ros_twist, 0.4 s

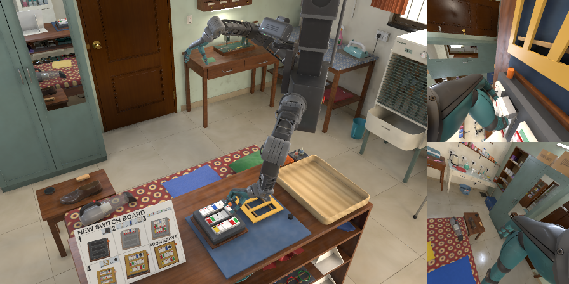R 586 39 652, 0 0 -100, 100 0 0, 96, tips 15 -12 123, 21 106 124, 4 106 125, -13 107 122. L 248 492 101, 44 64 -62, -77 63 10, 25, tips 17 -18 124, 16 -72 125, 6 -45 62, -11 -43 56. Base. Camera -79 1680 1380, 27 -77 -58, -94 -33 0

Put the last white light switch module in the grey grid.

right_twist: {linear: {x: 0.000, y: 0.000, z: 0.000}, angular: {x: 0.00, y: 0.00, z: 0.00}}
right_gripper: {position: 0.096}
right_thumb: {thumb_x: 0.000, thumb_y: 0.000, thumb_z: 0.000}
right_index: {index_x: 0.000, index_y: 0.000, index_z: 0.000}
right_middle: {middle_x: 0.000, middle_y: 0.000, middle_z: 0.000}
right_ring: {ring_x: 0.000, ring_y: 0.000, ring_z: 0.000}
left_twist: {linear: {x: 0.001, y: -0.002, z: -0.020}, angular: {x: -0.10, y: -0.13, z: 0.00}}
left_gripper: {position: 0.010}
left_thumb: {thumb_x: 0.000, thumb_y: 0.000, thumb_z: 0.000}
left_index: {index_x: 0.000, index_y: 0.000, index_z: 0.000}
left_middle: {middle_x: 0.000, middle_y: 0.000, middle_z: 0.000}
left_ring: {ring_x: 0.000, ring_y: 0.000, ring_z: 0.000}
cmd_vel: {linear: {x: 0.000, y: 0.000}, angular: {z: 0.000}}
